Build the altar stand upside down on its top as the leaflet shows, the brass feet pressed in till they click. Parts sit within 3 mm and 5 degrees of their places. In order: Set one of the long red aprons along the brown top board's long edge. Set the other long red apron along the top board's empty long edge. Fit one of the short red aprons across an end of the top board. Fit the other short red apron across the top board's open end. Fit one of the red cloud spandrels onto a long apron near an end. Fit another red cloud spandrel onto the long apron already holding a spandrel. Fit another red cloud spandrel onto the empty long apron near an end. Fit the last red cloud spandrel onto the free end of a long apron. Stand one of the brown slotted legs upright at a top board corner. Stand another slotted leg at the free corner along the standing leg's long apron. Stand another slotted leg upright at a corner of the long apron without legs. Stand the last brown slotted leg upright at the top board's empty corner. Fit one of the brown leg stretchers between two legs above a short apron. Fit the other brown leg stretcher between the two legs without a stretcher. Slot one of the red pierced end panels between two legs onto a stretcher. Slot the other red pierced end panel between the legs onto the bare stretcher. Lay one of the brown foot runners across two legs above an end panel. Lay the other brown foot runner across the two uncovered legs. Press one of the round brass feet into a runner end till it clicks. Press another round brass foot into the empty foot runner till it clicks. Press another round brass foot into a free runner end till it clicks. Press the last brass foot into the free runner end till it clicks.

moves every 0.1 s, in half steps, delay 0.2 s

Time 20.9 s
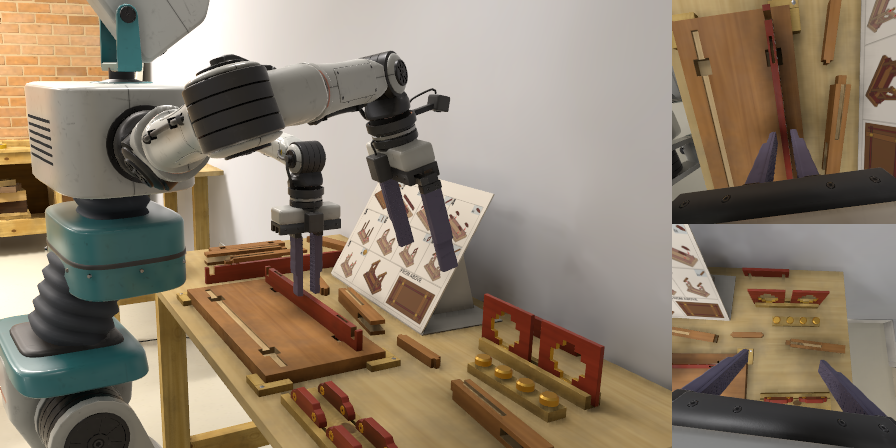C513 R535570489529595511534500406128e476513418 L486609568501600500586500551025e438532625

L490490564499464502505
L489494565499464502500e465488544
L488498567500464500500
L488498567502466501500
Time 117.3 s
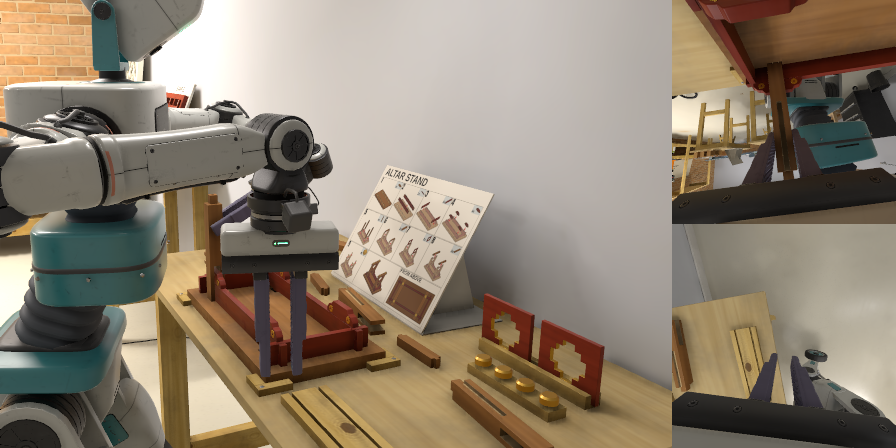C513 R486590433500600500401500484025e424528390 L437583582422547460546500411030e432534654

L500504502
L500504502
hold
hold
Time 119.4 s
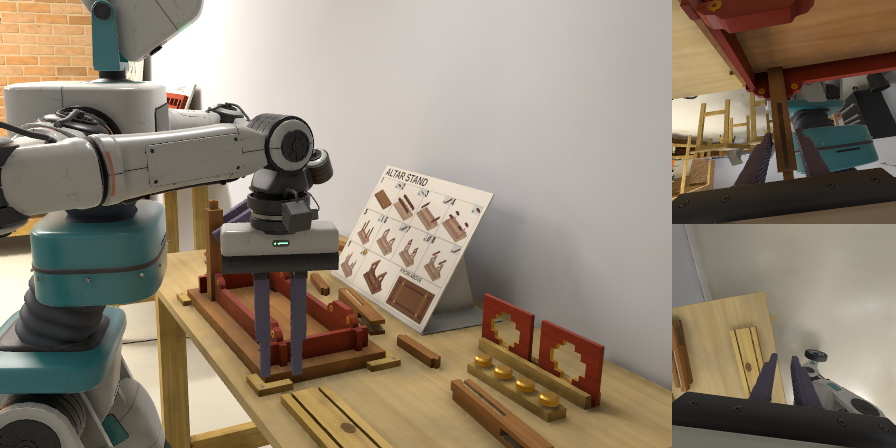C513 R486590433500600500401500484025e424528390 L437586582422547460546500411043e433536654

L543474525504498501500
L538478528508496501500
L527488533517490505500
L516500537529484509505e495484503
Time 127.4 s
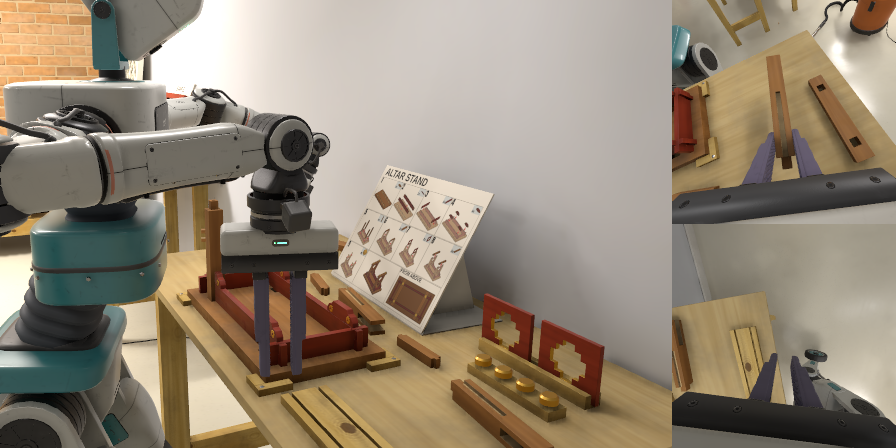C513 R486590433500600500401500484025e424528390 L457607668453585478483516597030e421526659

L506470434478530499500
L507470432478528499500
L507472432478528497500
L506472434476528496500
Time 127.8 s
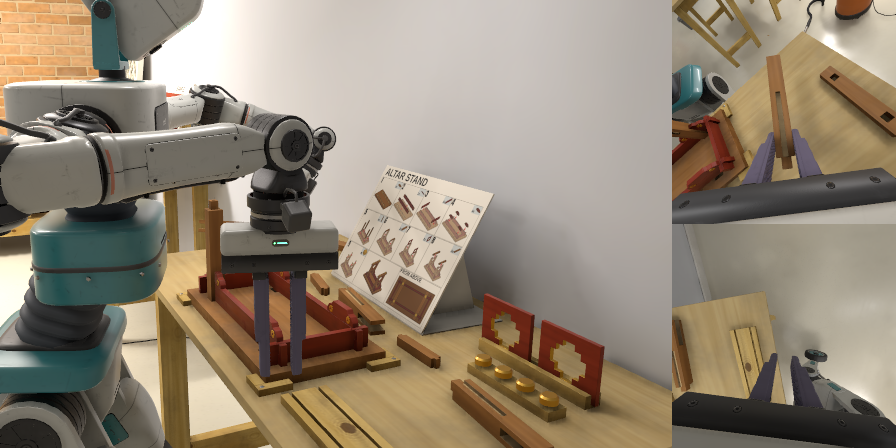C513 R486590433500600500401500484025e424528390 L458601654449583476506532595030e421525659

L507472432476528498500
L507474432476528498500e517492493
L507474432476528498500e520490491
L507474432476526496500e522494491
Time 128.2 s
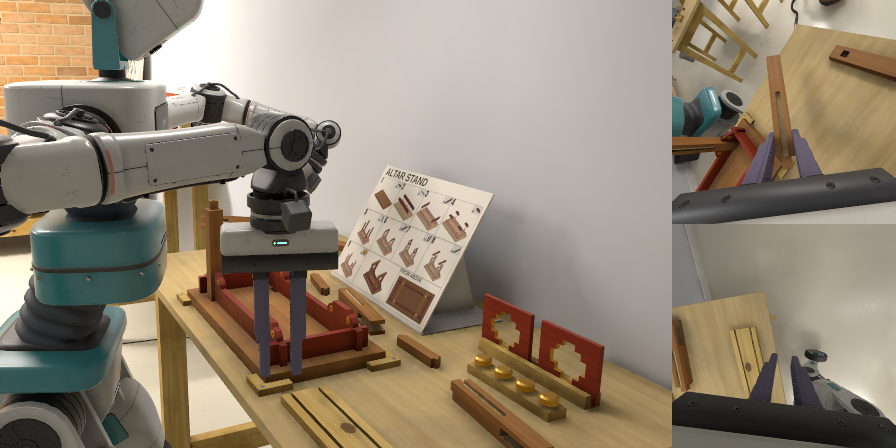C513 R486590433500600500401500484025e424528390 L459595639445579473528547584030e423524658

L507474432476526496500e520494491
L507474432476526496500
L507474432476526496500
L507476432474526496500
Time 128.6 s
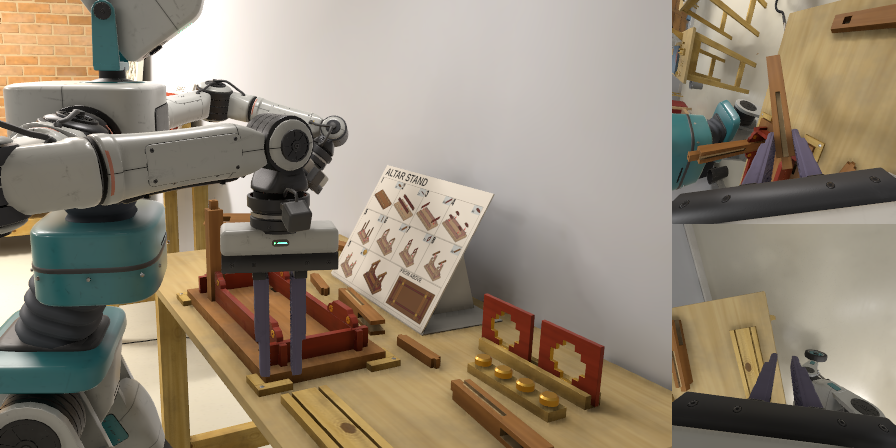C513 R486590433500600500401500484025e424528390 L461589624442576471545559566030e428522656

L507476432474526496500
L507476432474526496500
L507476432474526496500
L507476432474524496500e534494479
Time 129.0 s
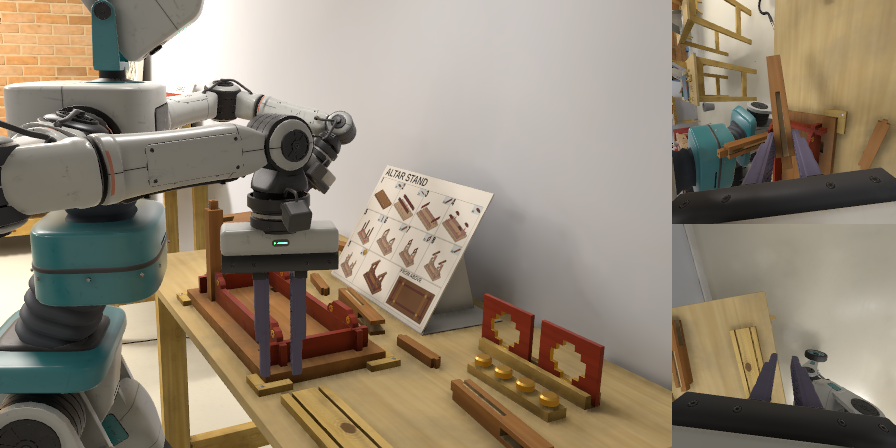C513 R486590433500600500401500484025e424528390 L462584609438573470559568543030e434522653

L507476432474524496500
L507476432473524494500
L507478430473524494500
L507478430472522496500
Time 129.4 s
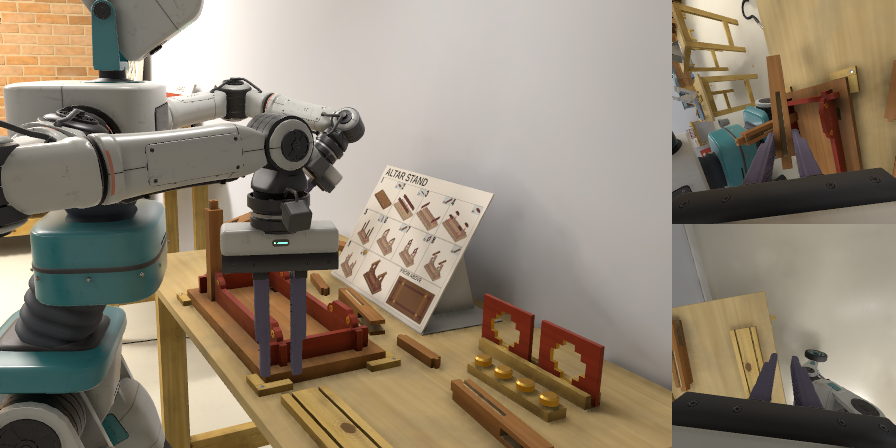C513 R486590433500600500401500484025e424528390 L464578593435569468568572516030e441522648

L509476433472522496500
L507476432473522494500e535500469
L507478432473522494500e533502469
L507478432473522494500e536508465
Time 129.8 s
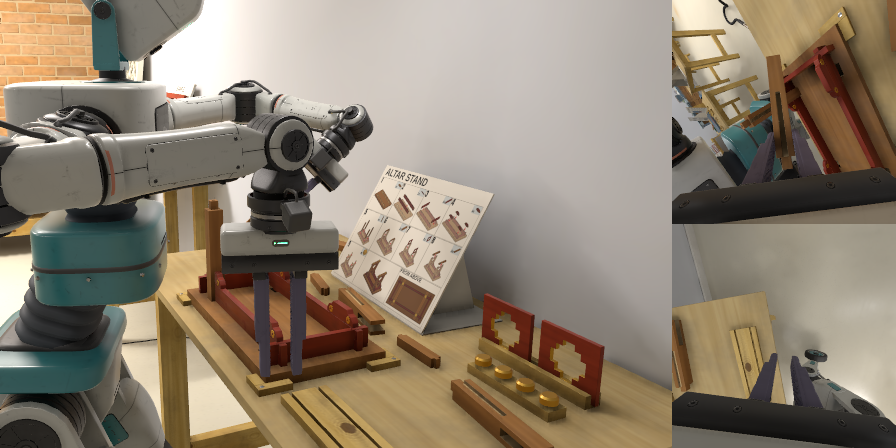C513 R486590433500600500401500484025e424528390 L465573578432565466571569489030e449523642

L507478430471522493500e534510465
L507478430471520493500e532510465
L509478431471520493500e535508457
L507480432471520493500e533508457
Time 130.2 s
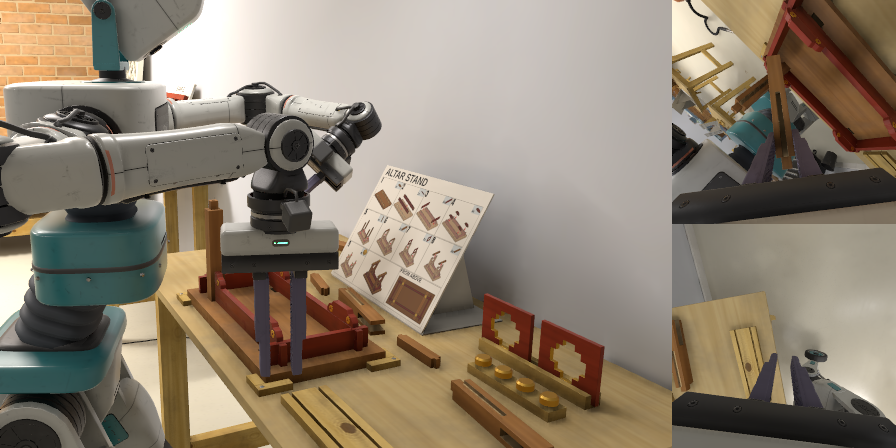C513 R486590433500600500401500484025e424528390 L467568563429561464571560462030e456524634

L507480432471520493500
L507480432471520493500
L507482430471520493500
L507480430471518491500
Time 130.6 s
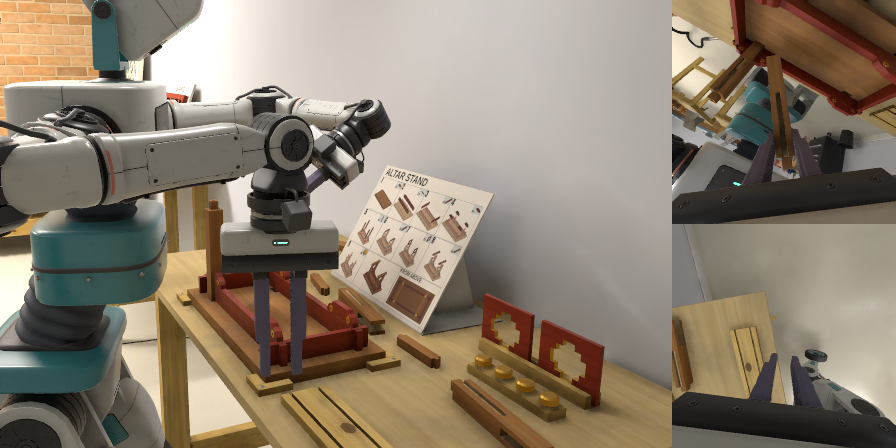C513 R486590433500600500401500484025e424528390 L469564548426556462565545439030e463527624

L507480430471518491500
L507482430469518493500
L507484430469518493500e517508442
L507486430471516493500
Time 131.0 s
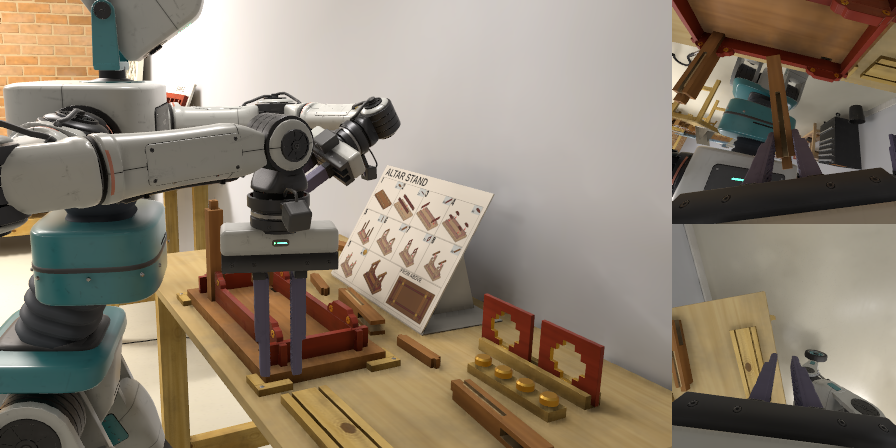C513 R486590433500600500401500484025e424528390 L470560532424552461557525422030e469530611

L509488433471516491500
L506496446475512492500
L504500464483508495500
L501502482490504498500
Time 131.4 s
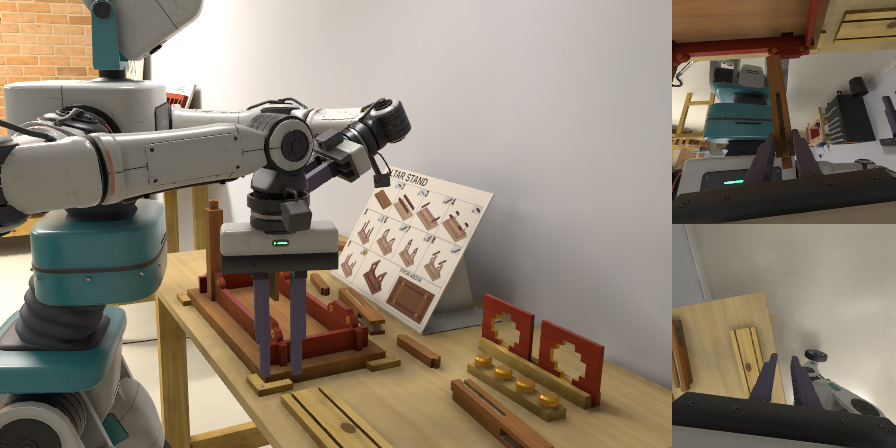C513 R486590432500600500401500484025e424528390 L472558518422548460547504412030e472532598

hold
hold
hold
hold
L502512500
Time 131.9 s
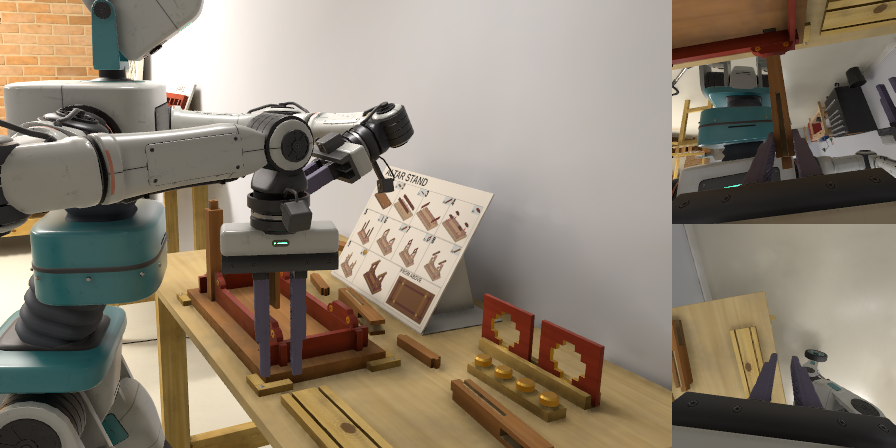C513 R486590433500600500401500484025e424528390 L472558515421547459546500411030e472533596

L502524500
L500520500
L500512500
L500506502
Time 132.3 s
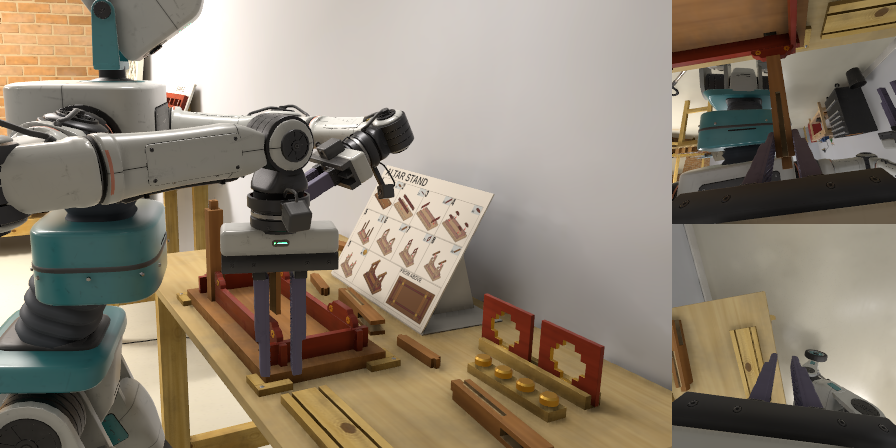C513 R486590433500600500401500484025e424528390 L472561515421546459546500411030e472535596

L500504502
L502502500
L504502501
L500502502
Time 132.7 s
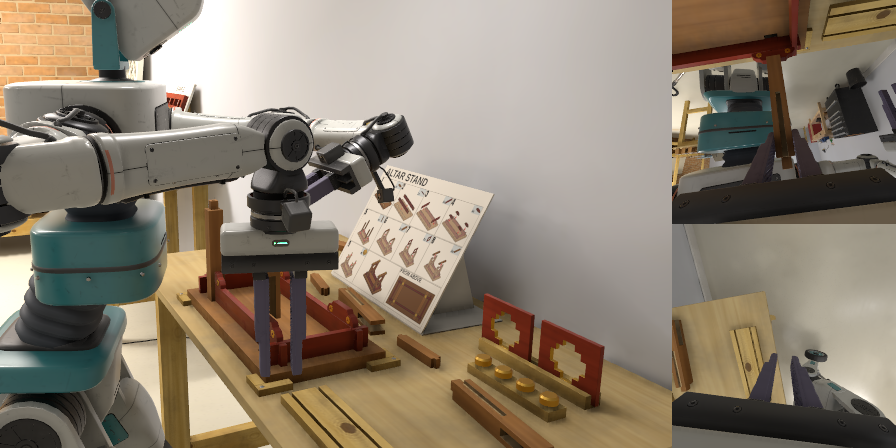C513 R486590433500600500401500484025e424528390 L472562516421547459546500411030e472536596

L495500503
L496500499
L497500495
L501500494
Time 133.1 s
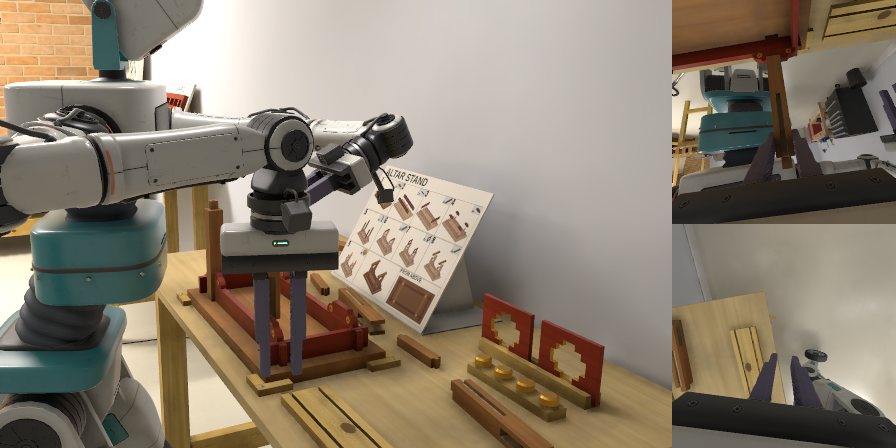C513 R486590433500600500401500484025e424528390 L472563516422547459546500411030e472536597

L505500497
L504502501
L500504502
hold
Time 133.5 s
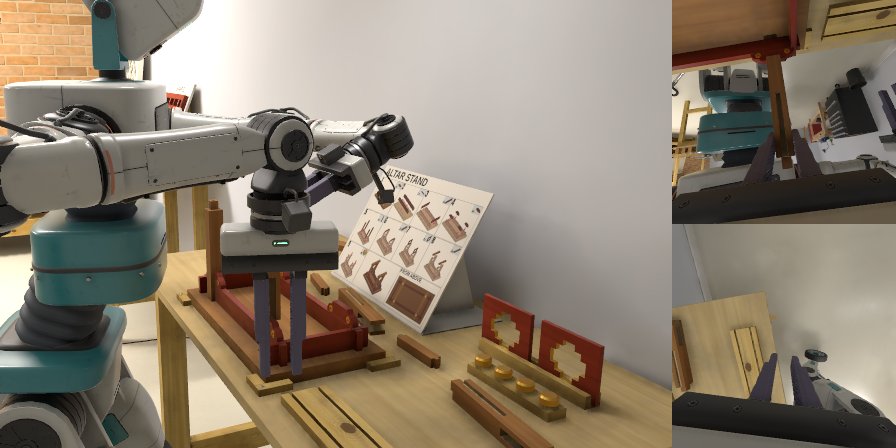C513 R486590433500600500401500484025e424528390 L472563515421547459546500411030e472536596

hold
hold
L500516502
L500534502
L500542500
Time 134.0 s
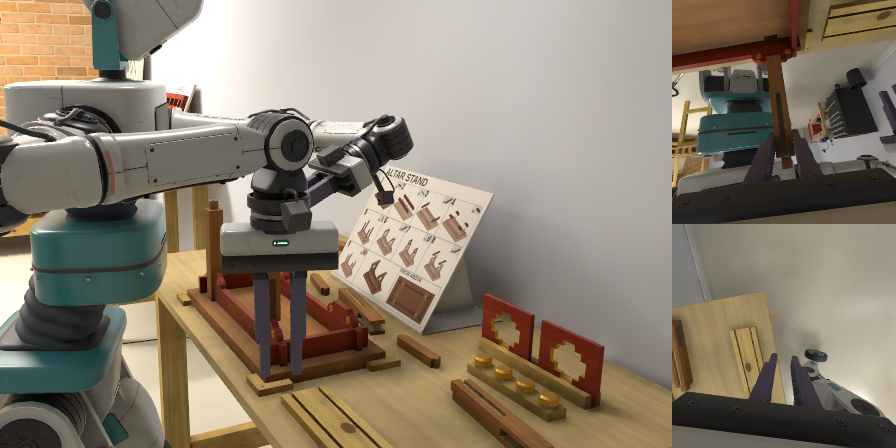C513 R486590433500600500401500484025e424528390 L472564515422547459546500411030e472537596

L500540500
L500540500
L500538500e501510496
L500528500
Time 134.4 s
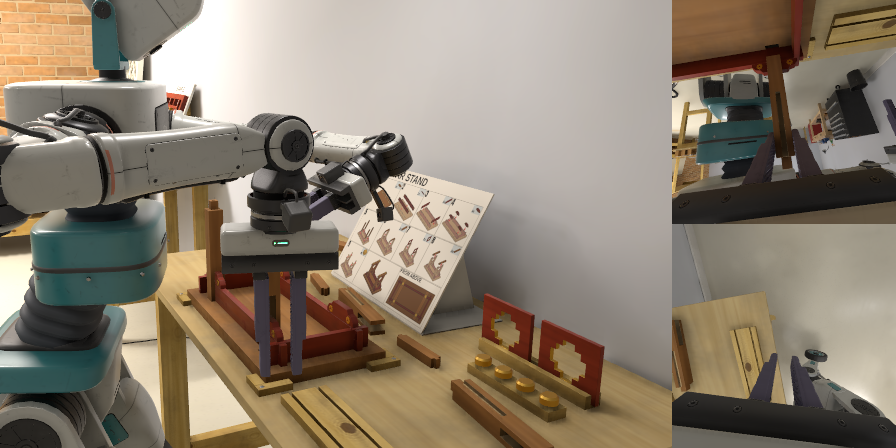C513 R486590433500600500401500484025e424528390 L472573516421546459546500411030e472542596

L500514500
L502506500
hold
L500500502
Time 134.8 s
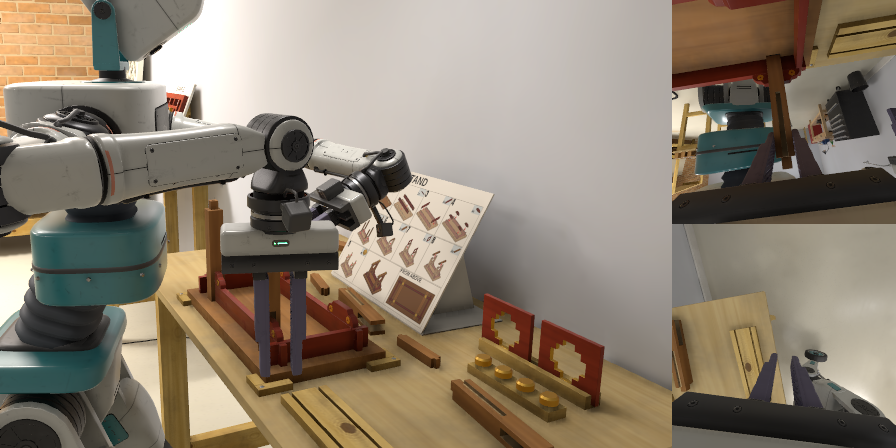C513 R486590433500600500401500484025e424528390 L472578516421546459546500411030e472543596

L498500502
L498500500
L498500498502500500500
L500500498
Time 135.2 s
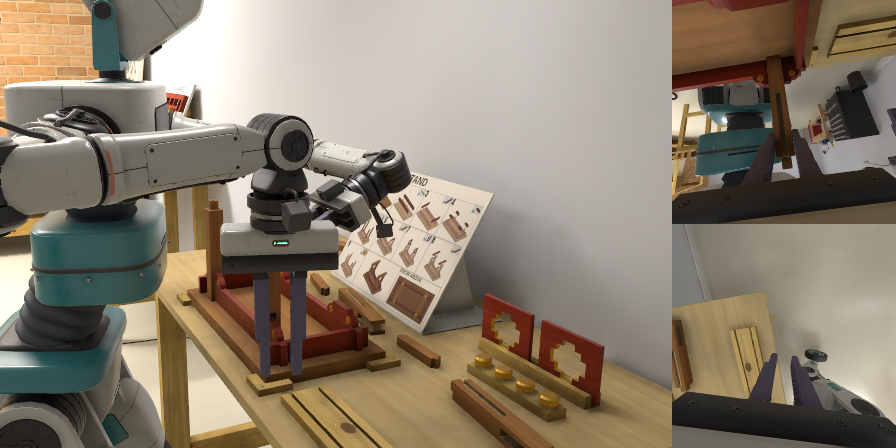C513 R486590433500600500401500484025e424528390 L472578516422547459546499411030e472543596

L502500498
L502502500
L500504502
hold
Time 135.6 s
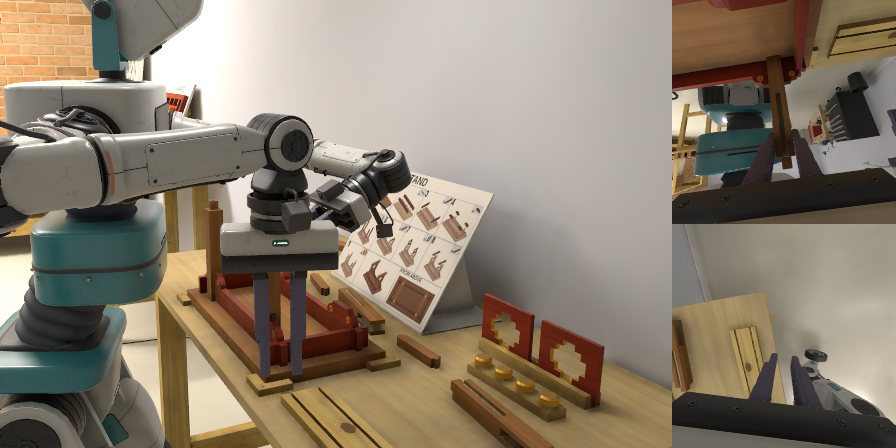C513 R486590433500600500401500484025e424528390 L472578515421547459546500411030e472543595

hold
L500500500
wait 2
L500506500
L500510500
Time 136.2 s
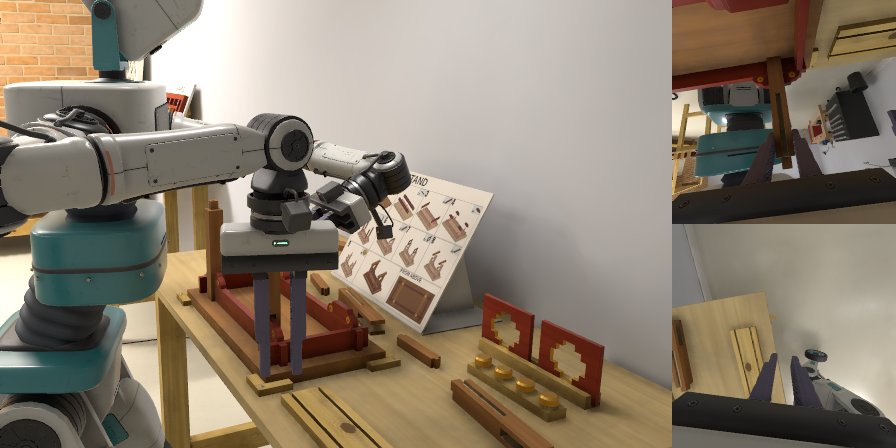C513 R486590433500600500401500484025e424528390 L472579515422547459546500411030e472543596

L500510500
L500506500
L500504500
hold
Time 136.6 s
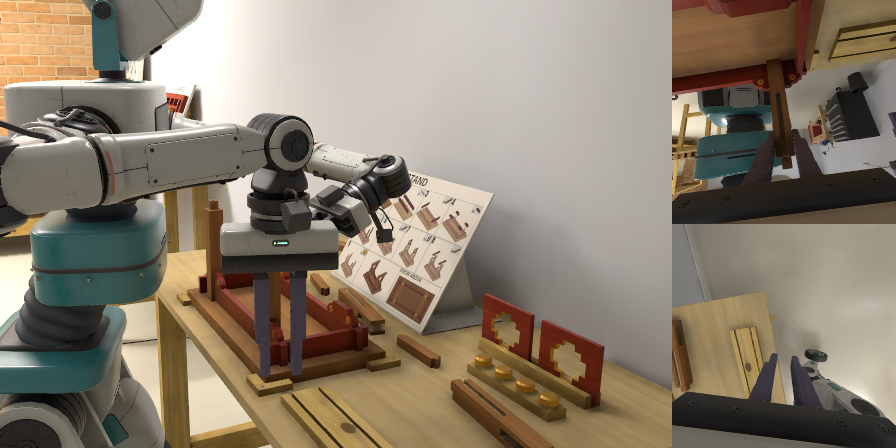C513 R486590433500600500401500484025e424528390 L472581515422547459546500411030e471544595

hold
L500500500500500500513
hold
hold
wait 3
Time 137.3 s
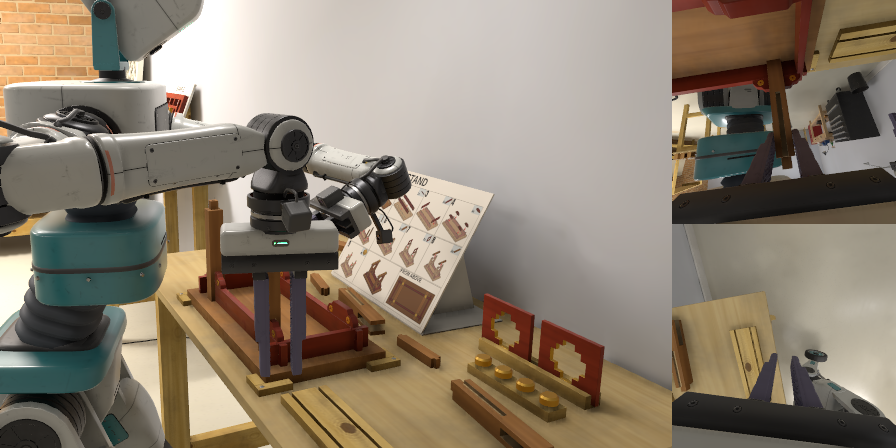C513 R486590433500600500401500484025e424528390 L472581515422547459546500411043e471544595

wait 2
L519490511
L537478520
L543474525500498498500
L540480531504494499500
